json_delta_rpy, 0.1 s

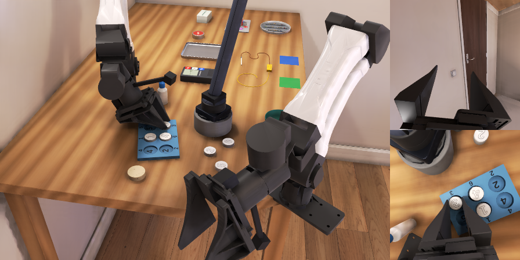R 98 -79 23, -27 38 -89, 81 58 0, 29. L 359 301 91, 95 -17 -27, 25 92 31, 75. Camera 618 561 612, -56 -57 -60, -71 70 0

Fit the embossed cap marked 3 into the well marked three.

{"right": {"position": {"x": -0.3, "y": 0.4, "z": 0.0}, "rotation": {"roll": 0.2, "pitch": 0.2, "yaw": 0.0}, "grip": 0.56}}
